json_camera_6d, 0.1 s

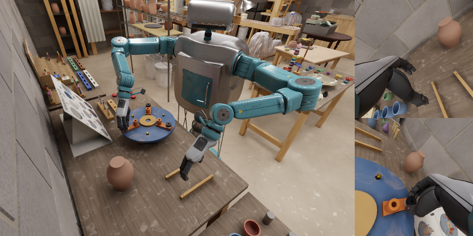R -258 37 900, -3 79 61, -16 60 -78, 22, tips 13 25 124, 24 61 126, 6 64 125. L 55 179 647, -4 79 62, 65 -45 61, 78, tips 15 0 124, 24 -93 125, 6 -93 125. Base. Camera 706, 3 -79 -61
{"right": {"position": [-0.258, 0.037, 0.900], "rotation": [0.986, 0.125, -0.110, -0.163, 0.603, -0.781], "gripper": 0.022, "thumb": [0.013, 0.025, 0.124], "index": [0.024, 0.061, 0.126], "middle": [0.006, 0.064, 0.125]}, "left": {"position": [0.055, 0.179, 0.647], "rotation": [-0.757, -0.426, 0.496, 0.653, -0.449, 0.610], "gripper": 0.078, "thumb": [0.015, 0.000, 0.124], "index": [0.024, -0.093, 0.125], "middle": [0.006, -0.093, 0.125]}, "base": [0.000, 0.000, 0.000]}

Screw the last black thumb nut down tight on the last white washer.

{"right": {"position": [-0.259, 0.037, 0.900], "rotation": [0.824, 0.370, -0.429, -0.565, 0.491, -0.663], "gripper": 0.007, "thumb": [0.017, 0.037, 0.121], "index": [0.022, 0.052, 0.123], "middle": [0.006, 0.057, 0.122]}, "left": {"position": [0.055, 0.179, 0.647], "rotation": [-0.757, -0.426, 0.496, 0.653, -0.449, 0.610], "gripper": 0.078, "thumb": [0.015, 0.000, 0.124], "index": [0.024, -0.094, 0.125], "middle": [0.006, -0.093, 0.125]}, "base": [0.000, 0.000, 0.000]}
